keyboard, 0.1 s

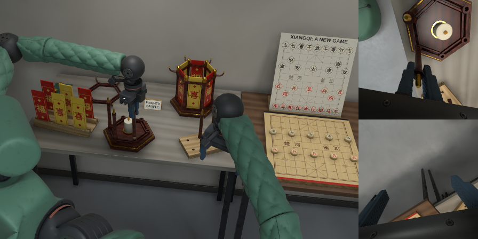R 168 957 982, 0 100 -1, -86 0 51, 110. L -129 1075 1362, 0 100 0, 51 0 86, 15. Base. Camera 1256, 3 63 78, 100 -4 0

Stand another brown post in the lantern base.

L> f1 x7
